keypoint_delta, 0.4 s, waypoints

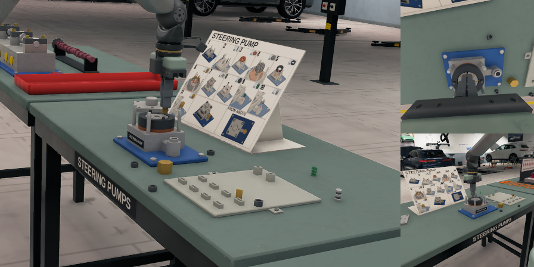R -62 347 1622, 0 100 0, 50 0 -87, 1. Base. Camera 460, 2 25 97, 100 -7 0

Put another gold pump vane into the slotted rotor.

R500503499502500497497500504 B500500500
